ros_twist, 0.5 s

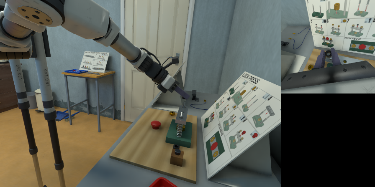R 774 357 168, 68 45 -58, 56 -83 0, 21. Base. Camera 901 -260 352, -46 84 -29, 87 49 4

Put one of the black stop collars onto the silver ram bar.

twist: {linear: {x: 0.002, y: -0.002, z: -0.035}, angular: {x: 0.00, y: 0.00, z: 0.00}}
gripper: {position: 0.016}
cmd_vel: {linear: {x: 0.000, y: 0.000}, angular: {z: 0.000}}
